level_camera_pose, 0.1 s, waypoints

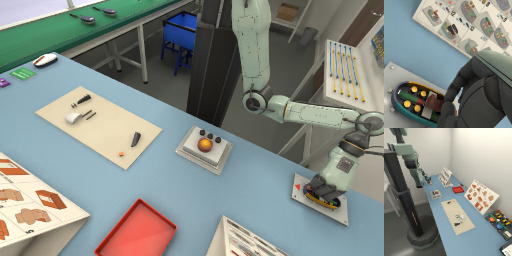R 513 568 236, 0 100 0, -59 0 -81, 0, tips 22 45 129, 25 64 131, 8 52 89, -13 48 79. Base. Camera 621, 9 76 64, 99 -11 0
R628642309500600500441500419000t500500500i500500500m500500500r500500500 B500500500

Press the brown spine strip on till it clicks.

R629643309500600499442500419000t500502499i500497499
